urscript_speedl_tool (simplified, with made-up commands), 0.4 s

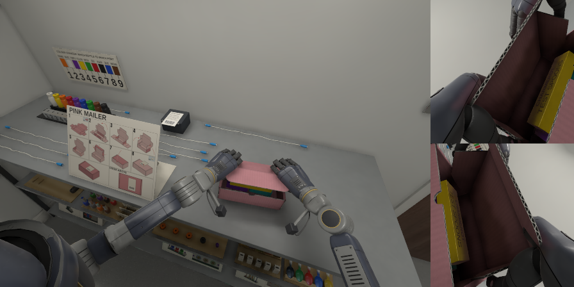R 238 561 432, 7 67 74, -61 -56 56, 54, tips 14 12 124, 20 83 125, 4 81 125, -12 76 122, -28 78 110. L 55 554 459, 19 76 62, -73 53 -43, 63, tips 12 -8 124, 21 -88 126, 4 -85 125, -12 -81 122, -28 -83 109. Base. Head 16 43. Camera 1526, 0 68 73, 100 0 0

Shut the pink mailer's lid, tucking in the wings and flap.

right: speedl(in_tool([0.000, 0.000, 0.000, 0.00, 0.00, 0.00]), a=5)
right: rq_move(114)
right: set_thumb([0.000, 0.000, 0.000])
right: set_index([0.000, -0.003, 0.000])
right: set_middle([0.000, 0.000, 0.000])
right: set_ring([0.000, 0.000, 0.000])
right: set_little([0.000, 0.000, 0.000])
left: speedl(in_tool([-0.026, 0.012, -0.060, -0.58, 0.66, -0.29]), a=5)
left: rq_move(44)
left: set_thumb([0.003, 0.018, 0.000])
left: set_index([0.002, -0.017, 0.000])
left: set_middle([0.000, -0.019, 0.000])
left: set_ring([0.000, -0.029, 0.000])
left: set_little([0.000, -0.024, -0.005])
set_base([0.000, 0.000, 0.000])
set_head([0.00, 0.00])
